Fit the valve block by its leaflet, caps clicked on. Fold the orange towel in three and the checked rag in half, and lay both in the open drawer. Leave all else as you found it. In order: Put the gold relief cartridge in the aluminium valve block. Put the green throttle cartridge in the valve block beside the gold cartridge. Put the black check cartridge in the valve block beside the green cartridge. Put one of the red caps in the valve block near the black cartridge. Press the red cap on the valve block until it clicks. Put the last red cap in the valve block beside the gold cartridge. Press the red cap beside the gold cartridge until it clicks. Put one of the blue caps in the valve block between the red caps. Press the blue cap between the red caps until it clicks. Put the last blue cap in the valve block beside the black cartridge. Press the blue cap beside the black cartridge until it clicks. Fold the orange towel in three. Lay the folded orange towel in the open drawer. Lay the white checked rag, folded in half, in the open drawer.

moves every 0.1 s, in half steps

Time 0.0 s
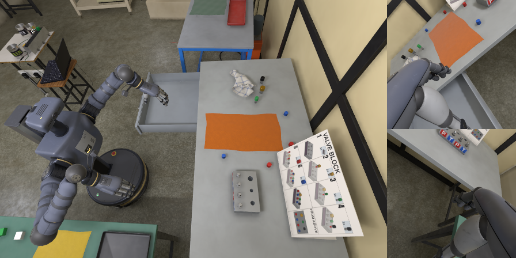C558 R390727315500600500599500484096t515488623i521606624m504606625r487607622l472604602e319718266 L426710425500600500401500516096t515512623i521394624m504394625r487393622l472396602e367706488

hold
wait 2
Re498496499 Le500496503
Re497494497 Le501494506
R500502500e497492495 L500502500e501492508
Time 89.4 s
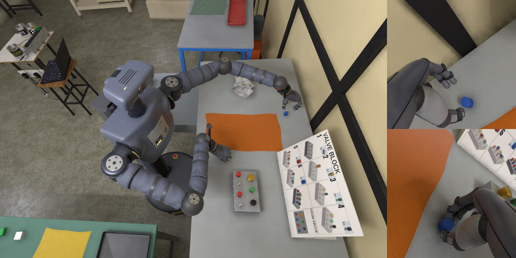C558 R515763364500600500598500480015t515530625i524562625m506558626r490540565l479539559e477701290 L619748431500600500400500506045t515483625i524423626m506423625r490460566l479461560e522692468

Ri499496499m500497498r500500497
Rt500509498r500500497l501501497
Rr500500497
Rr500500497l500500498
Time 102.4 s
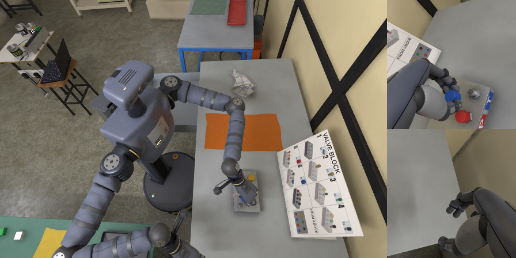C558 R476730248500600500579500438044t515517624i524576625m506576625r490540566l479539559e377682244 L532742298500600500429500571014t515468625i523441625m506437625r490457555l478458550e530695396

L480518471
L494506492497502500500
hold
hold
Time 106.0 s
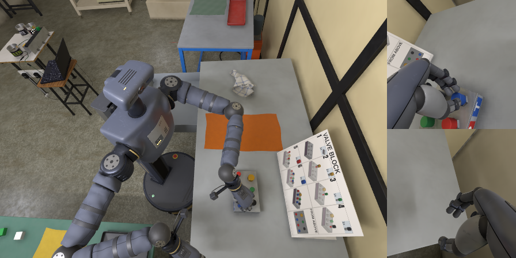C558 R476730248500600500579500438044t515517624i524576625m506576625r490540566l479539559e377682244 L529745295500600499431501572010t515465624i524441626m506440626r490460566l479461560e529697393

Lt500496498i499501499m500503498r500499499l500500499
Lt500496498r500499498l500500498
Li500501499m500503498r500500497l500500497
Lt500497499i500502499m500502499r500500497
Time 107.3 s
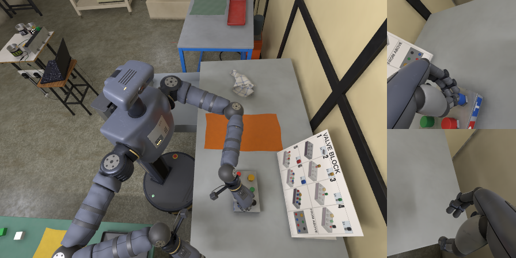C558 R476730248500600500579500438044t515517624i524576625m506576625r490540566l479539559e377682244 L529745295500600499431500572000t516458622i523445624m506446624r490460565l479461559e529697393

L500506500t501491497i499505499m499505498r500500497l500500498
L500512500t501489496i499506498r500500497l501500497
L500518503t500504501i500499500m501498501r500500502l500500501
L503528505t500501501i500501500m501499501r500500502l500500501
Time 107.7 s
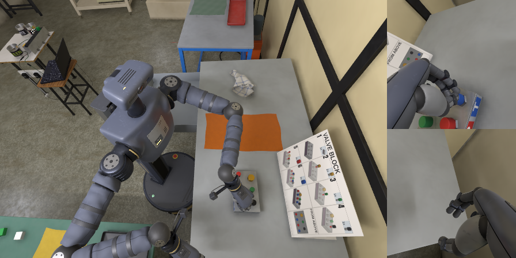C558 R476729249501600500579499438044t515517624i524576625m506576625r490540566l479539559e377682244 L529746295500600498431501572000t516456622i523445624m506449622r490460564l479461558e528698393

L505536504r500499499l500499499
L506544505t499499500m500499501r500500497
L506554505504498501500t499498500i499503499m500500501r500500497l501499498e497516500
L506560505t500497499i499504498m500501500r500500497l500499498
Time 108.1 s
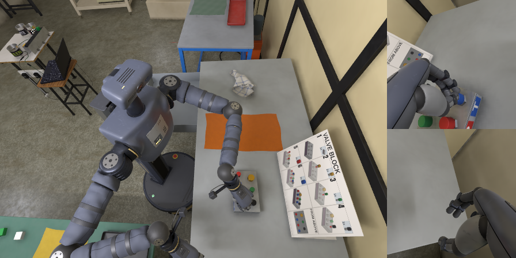C558 R475729249501600499579499438044t515517624i524576625m506576625r490540566l479539559e377682244 L529746295501600497431503572000t516455621i523445625m506448622r490459561l479460556e528698393

Lt500496499l500500498
Li499505498m500502500r500500497l500500498
Lt500495498i499506498m500503500r500499497l500499498
Lt500494498m500504500l500499498
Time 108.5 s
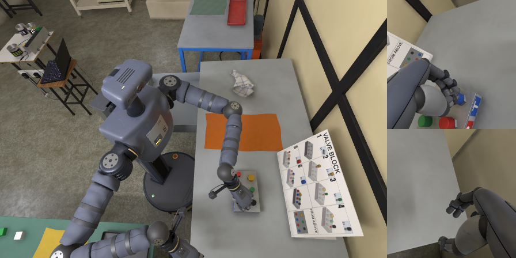C558 R475729249501600499579499438044t515517624i524576625m506576625r490540566l479539559e377682244 L528746295501600497431503572000t517454621i523445625m506448622r490459558l478459553e528698393

L506540502t500497499i499504498m500501500r499500500l500500499
L504504498t499509502i500494500m500491502r500501502l500500502
R520506517502498501500 L505476512t498523504i501485501m501481503r500501507l501502506
R533504561503496500500 L509452539500498503500t499528504i502480501m500481503r500501505l500500504
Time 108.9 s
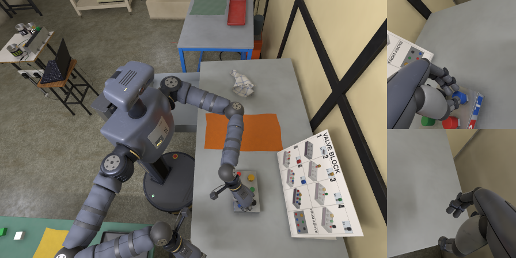C558 R478730251500600501579500439044t515517624i524576625m506576625r490540566l479539559e379682244 L529743296500600500430500572018t515468624i524435625m507435624r490460562l479460556e529697394

R541502595503492497500 L513450573496496502500i500484501m500484502l500500502e527472568
R545504606503492497500e581492484 L515472595496494502500t500510500r500500502l500500502e518480548
R544508604504492498500 L516492604497494503500r500500502l501501503
R547508598504492498500 L517498602496496505500r500500502
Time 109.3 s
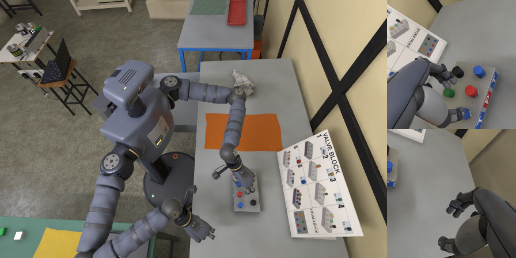C558 R487731273502600503583500444044t515517624i524576625m506576625r490540566l479539559e396681240 L532738317498600497427501569044t515482624i523424626m506424626r490460565l479461559e534694411

R547510598504492498500 L517498602496496505500
R544508601504492498500 L514498602496494505500r500500501
R544506601505492497500e611500513 L513498604496494505500e492494607
R546508602505492497500e612498522 L513498604497494503500
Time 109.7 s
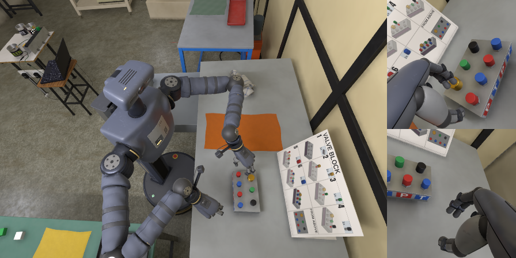C558 R497733295504600506586500449044t515517624i524576625m506576625r490540566l479539559e419682241 L536737339496600494425501566044t515483624i523423626m506424626r490460566l479461560e534694435

R545508599504492498500 L516496604497494503500
R545508599504492498500 L516498601496494505500
R545508599505492497500 L516498601497494503500
R545508599505492497500e596508553 L514498602497494503500
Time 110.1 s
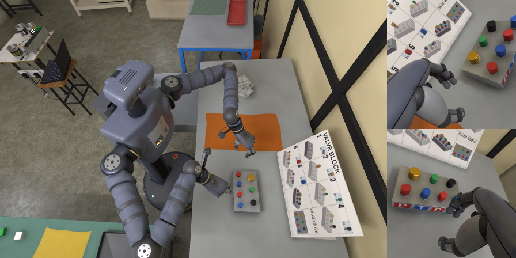C558 R506734314505599509588500453044t515517624i524576625m506576625r490540566l479539559e443684250 L538737358494599491422501563044t515483624i523423626m506424626r490460566l479461560e527693459

R544508598504492498500 L514498602496494505500
R544506598503492497500 L514496602496494505500
R535506578503494497500 L512496580
R516502537 L505500538
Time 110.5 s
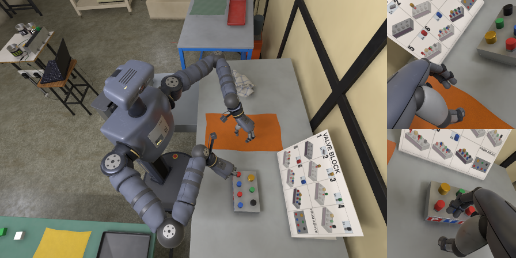C558 R516736336505599512591500458044t515517624i524576625m506576625r490540566l479539559e461686263 L542736380492599488419501559044t515483624i523423626m506424626r490460566l479461560e514689479

R503500505 L501500506
hold
hold
hold
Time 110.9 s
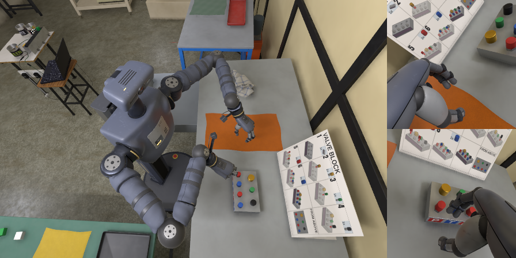C558 R516736335506599512591500458044t515517624i524576625m506576625r490540566l479539559e462686264 L541736379492599489420500560044t515483624i523423626m506424626r490460566l479461560e513689480

hold
R499500502 L502500501
hold
L500498500
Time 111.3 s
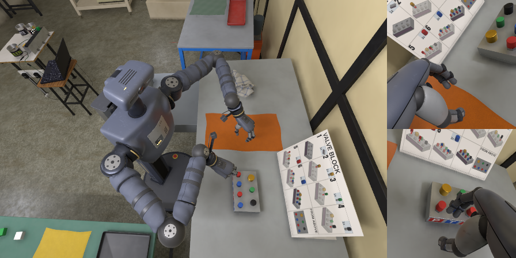C558 R516736335506599512591500458044t515517624i524576625m506576625r490540566l479539559e462686264 L542736379492599489420500560044t515483624i523423626m506424626r490460566l479461560e513689480

hold
hold
B500500501
R500500500 B500500508
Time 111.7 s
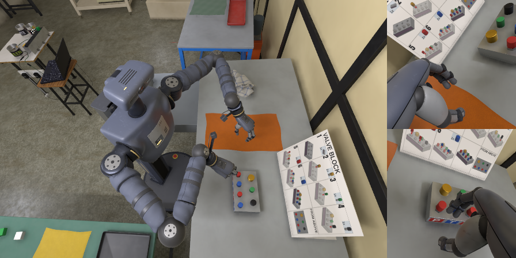C558 R516736336506599512591500458044t515517624i524576625m506576625r490540566l479539559e462687264 L542736380492599489420500559044t515483624i523423626m506424626r490460566l479461560e513689480

B500500523
R500500503 L500500503 B500500539
R501500506500498500500 B500500553
L501500506 B500500563
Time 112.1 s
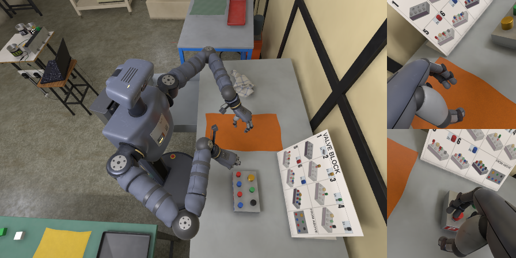C558 R521736349504599513596500471044t515517624i524576625m506576625r490540566l479539559e474687269 L541736396494599488413500549044t515483624i523423626m506424626r490460566l479461560e502689490

L499500504500498500500 B500500569
R500500500 B500500570
L498500499 B500500568
B500500562
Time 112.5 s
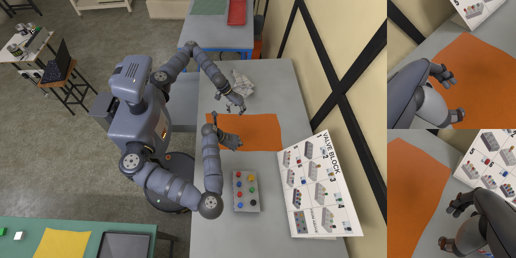C558 R525736373501599514600500492044t515517624i524576625m506576625r490540566l479539559e495687284 L535736423496599487404500529044t515483624i523423626m506424626r490460566l479461560e477689506

B500500552
B500500539
B500500523
R499500494 L501500496
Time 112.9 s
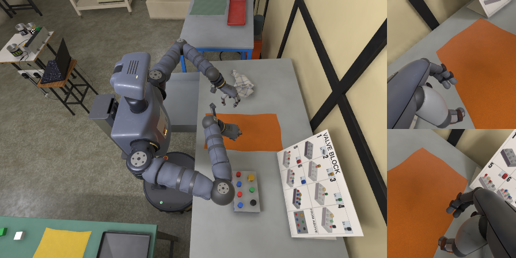C558 R525736384500599514600500502044t515517624i524576625m506576625r490540566l479539559e507687296 L530736435498599486402500519044t515483624i523423626m506424626r490460566l479461560e461689513

L502500494500502500500
hold
hold
hold
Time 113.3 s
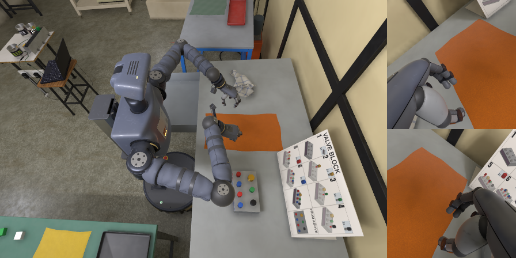C558 R525736383500599514600500501044t515517624i524576625m506576625r490540566l479539559e506687295 L530736434498599486402500520044t515483624i523423626m506424626r490460566l479461560e462689513

R498536499 L497536500
R498574496500500497500 L495574496500498497500
R498590496 L495590496
R500584497501498498500e492546501 L495586496
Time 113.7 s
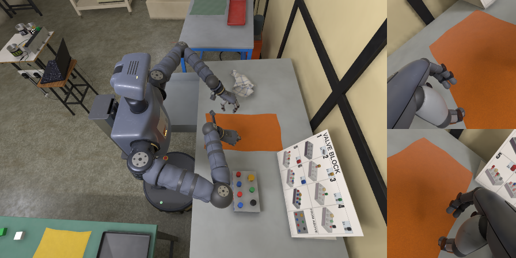C558 R525751383501599514600499502044t515517624i524576625m506576625r490540566l479539559e505695295 L530751434499599486402501519044t515483624i523423626m506424626r490460566l479461560e461693513

R498570499e493534499 L496572499
R498554499e495526503 L497554500
R498546499 L498544499
R501540498 L500540500
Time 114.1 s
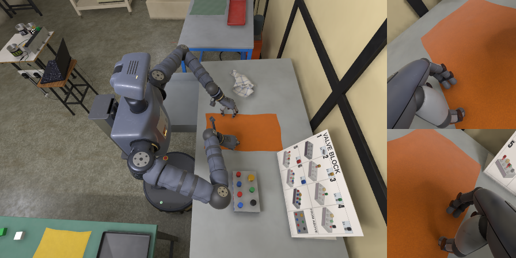C558 R525763382501599514600499502044t515517624i524576625m506576625r490540566l479539559e504701295 L529763433499599486402502519044t515483624i523423626m506424626r490460566l479461560e462698512

R500524500 L500526500
hold
Rm500500501 L499508502500498500500m500499500
Rt500504500i500496500m500497501 Lt500496500i500505500m500504500
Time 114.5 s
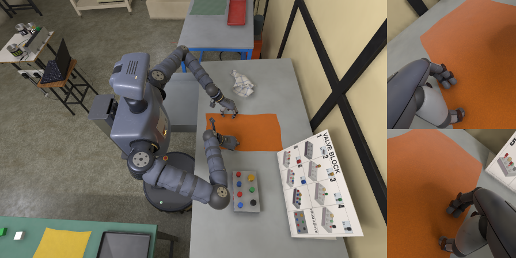C558 R525764383501599514600498502043t515518624i524576625m506576625r490540566l479539559e504703295 L529764433500599486402503519044t515483624i523424626m506424625r490460566l479461560e462699511

Rt500505500i500495500m500496500 Lt500495500i500506500m500505500
Ri500495500m500495500 Li500506500
Rt500504500i500495500m500495500 Lt500496500i500506500m500505500
Rt500504500i500495500 Lt500496500i500506500m500505500
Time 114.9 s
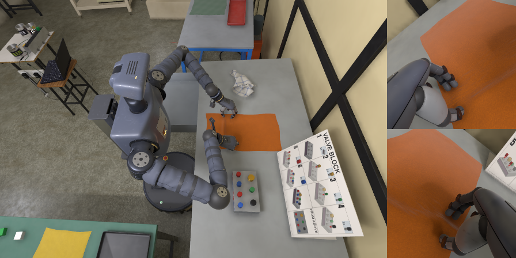C558 R524764383501599514600498502033t515522624i524569625m506571625r490540566l479539559e504703295 L529764433500599486402502519034t515480624i523432626m506430625r490460566l479461560e462699511

Ri500495500m500496500 Lt500496500i500507499m500505500
Rt500504500i500495500m500496500 Lt500496500i500507499m500505500
Rt500504500i500495500m500496501 Lt500495500i500506500m500505500
Rt500504500i500495500m500496501 Lt500495500m500505500
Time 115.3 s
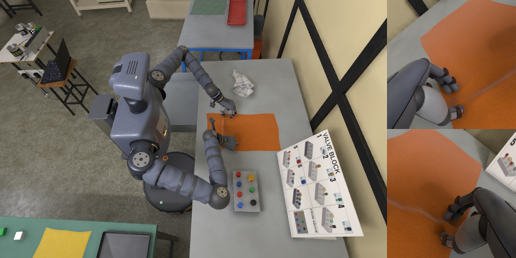C558 R524764383501599514600498502024t515525624i524563625m506566625r490540566l479539559e504703295 L529764433500599486402502519025t515477624i524439625m507436625r490460566l479461560e462699511

Rt500504500i500495500m500496500 Lt500495500i500504500m500505500
R501508498t500504500i500495500m500496500 Lt500495500i500506500m500505500
Rt500505500i500495500m500496500 Lt500494500m500505500
Ri500495500m500496501 Lt499494500i500506500m500506500
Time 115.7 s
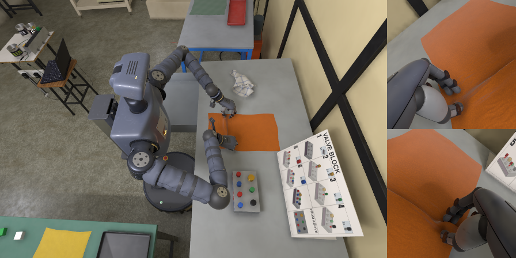C558 R524764383501599515600498502015t516530624i524557626m506561625r490540566l479539559e504703295 L529764433500599486402503519016t516473625i524444626m507440626r490460566l479461560e462699511

Rt499505500i500495500m500496501 Lt499493500i500507500m500506500
Rt499505500i500494500m500496501 Lt499493500i500507499m499506500
Rt499505500i500494500m500496501 Lt499493499i500507498m499506499
Rt500505500i500493499m500496501 Lt499493500m500506500
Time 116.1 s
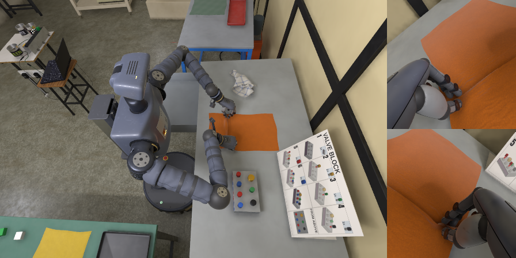C558 R525764383502599515600498502004t515535625i524552626m506555625r490540566l479539559e504703295 L529764433500599486402503519004t516467625i524452625m506445626r490460566l479461560e462699511

Rt500505500i500494498m500496500 Lt499493500m500506500
Rt500506500m500495501 Lt499496499i499500500m500501499
Rt500502499i499497499m500495500 Lt500488496i498503499m499505497r500500499l500500499
Rt500505499i498498500m500499500 Lt501480492i497507497m499510495r500500497l500500497
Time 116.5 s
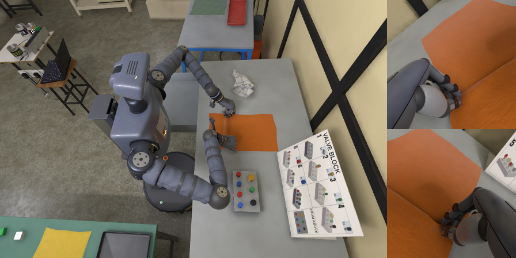C558 R525764383502599514600498502001t515535625i525550626m507551626r490540566l479539559e504703295 L529764433500599486402503519000t516463625i523453625m506448625r490460566l479461559e462699511

Rt501514496i497494498m499496498r500500499l500500499 Lt502476491i496511496m499512495
Rt502522493i496490496m499493496r500500497l500500497 Lr500500497l501500497
Rt502527490i496488495m499490495l501500497 Lr500500497l501499497
R503506497r500500497 L502506501r500500497
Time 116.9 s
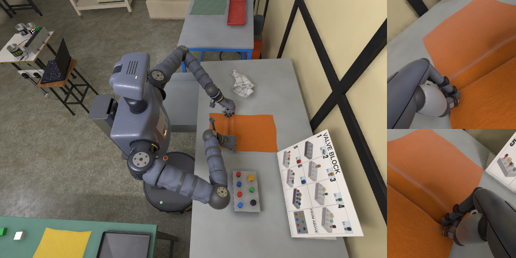C558 R525764383502599515600498502000t515536625i524550626m507552625r490540563l479539557e504703295 L529764433500599486402503519000t515461624i521453624m507451625r490460561l479460555e462699511

R513494497r500500497l501501497 L512492502500500503500r500500497l500500498
R524478496 L523476501r500500497l500500498
R528464497500500503500r500500497 L527464499500500503500t502482493i500509496m498507496l500500498
R524462496500500503500r500501497l500500498 L524464496t502488496i501506498m499504498r500499498l500499498
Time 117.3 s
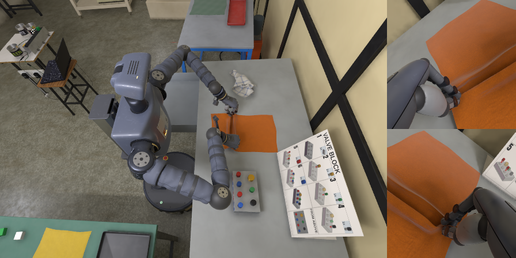C558 R529759382500599514600500502000t515536625i525550626m507552625r490540560l479540554e504700294 L533759433498599486402501519000t514460624i523455624m506451624r491460558l479460553e464698511

R513476497l500500498e504478498 L514476499502500501500t501491497i500504498m499503498l500499498
R503492500r500501497l500500498 Lt502490497m500502499r499499499
Rl500501498 Lt502488496i498504498m500503498r499499499l500499499
Rr500501498 Lt502485495i498506498m500504498
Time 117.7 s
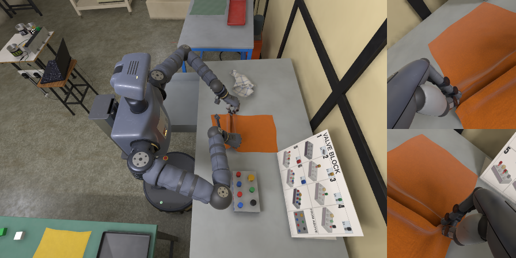C558 R530757382500599514600500502000t515536625i525550626m507552625r490541557l479540552e505697294 L535757433497599487402500519000t514460624i523455624m506452624r490459557l478459551e466697510

Lt503483493i498503498m499505497r500498499
Rr499502499l500501500 Lt503482493
R501502498 L500500497t503480492i497507497m499507496
R501502498 Lt502489496i499505498m500504498r500499498l500499498
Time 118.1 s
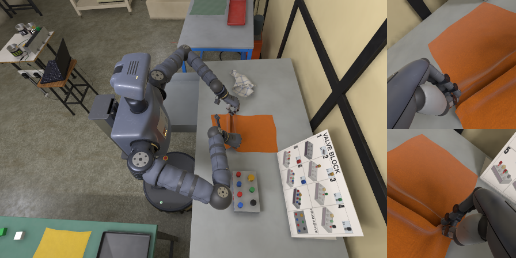C558 R530757382500599514600500502000t515536625i525550626m507552625r490543556l478542551e505697294 L535757433497599487402500519000t515457623i523451625m506452624r490457556l478458551e466697510

Lt500499499i500501499m500499500
Lt500500499m500499501r499500500l500500501
Li500500499r500501503l501502503
Li500501500r500501504l501502504
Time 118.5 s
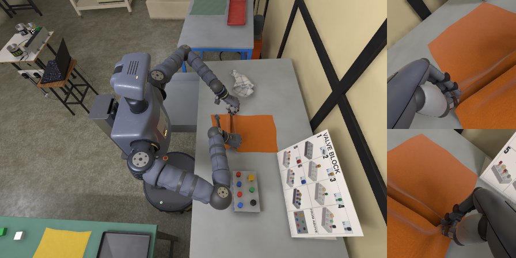C558 R530757382500599514600500502000t515536625i525550626m507552625r490543556l478542551e505697294 L535757433498599487402500519000t515459623i524450625m506451625r490458557l478459552e466697510

L498498499t500499500i500499501m500499500r500501503
L491494498498500499500t500504501i501494501m500493501r500501504l501501503
L488492498500500497500t500510501i501489501m500487501r500501504l500501503
R498500499 L488492498500500497500t500511501i501485501m500487501
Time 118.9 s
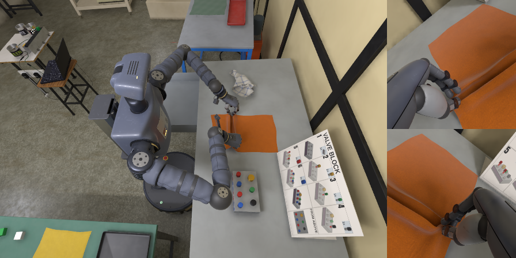C558 R530757382500599514600500502000t515536625i525550626m507552625r490543556l478542551e505697294 L533755432499599486402501519008t515465624i525442626m506442626r490459562l479460556e465697511

L490494497i499491500m500492500r500500502l500500502
L490500497t500503500r500500502l500500502
L490504497i499500499r500500502
L491508498r500500502l500500502
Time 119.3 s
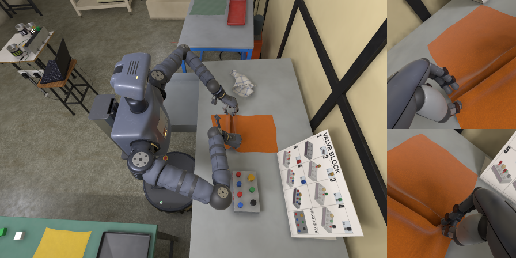C558 R530757382500599514600500502000t515536625i525550626m507552625r490543556l478542551e505697294 L531755432499599486402502519019t515470624i524436625m506436626r490459564l478460558e464697511

L493516499r500500502
L494526498l501500501e500504500
L497534497r500501501e504504498
L498540499
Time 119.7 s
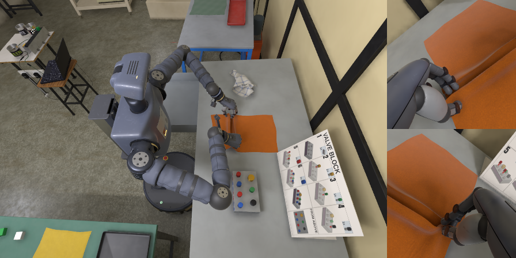C558 R530757382500599514600500502000t515536625i525550626m507552625r490543556l478542551e505697294 L530762431499599486402502519019t515470624i524436625m506436625r490460566l479460559e464698511

L500532500
L499516502
hold
L499508502500500500500t500497500i500504500m500503501
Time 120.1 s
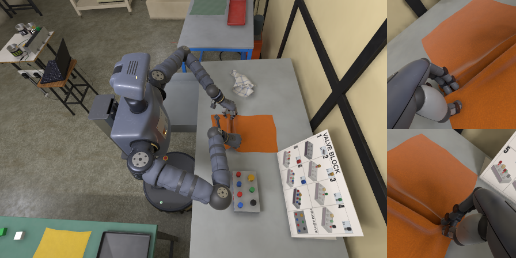C558 R530757382500599514600500502000t515536625i525550626m507552625r490543556l478542551e505697294 L530764431500599486402502519018t515470624i524436625m506438625r490460566l479460559e464699510

Lt500496500i500505500
Li500505500m500504501
Lt500496500i500506500m500504501
Lt500495500i500506500m500504501
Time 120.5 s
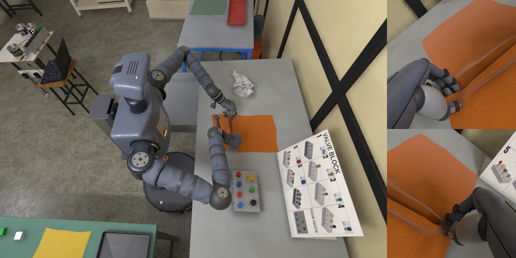C558 R530757382500599514600500502000t515536625i525550626m507552625r490543556l478542551e505697294 L530764431500599486402503519011t515468625i524440626m506443625r490460566l479460559e464699510

Li500507499m500504500
Lt500499499i499508499m501500500
Li499509499m500499500
Lt500491498i498506498m500503499
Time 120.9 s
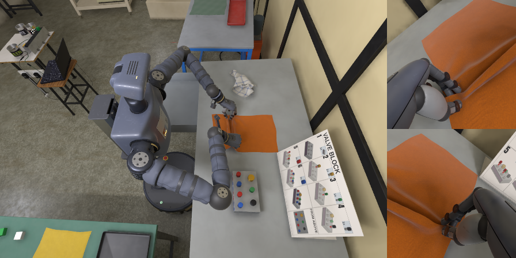C558 R530757382500599514600500502000t515536625i525550626m507552625r490543556l478542551e505697294 L530764431500599486402503519009t516468624i525445627m506444625r490460566l479460559e464699510

Lt501483496i498508496m499506498r500499498l500500498
Lt502476492i497510494m499510496r500500497
Lt502476491i498509495m499512495r500500497l501500497
L499506502i498507496r500500497
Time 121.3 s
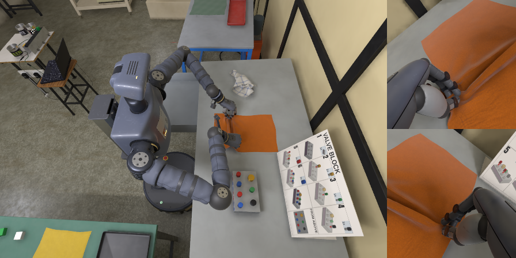C558 R530757382500599514600500502000t515536625i525550626m507552625r490543556l478542551e505697294 L530764431500599486402503519000t515460623i523450624m506447624r490460563l479460556e464699510

L506492502r500500497l501499498
L513476503502500504500t502482493r500500497l500500498
L519466502r500500497l500500498
L517464501500500503500l500500498
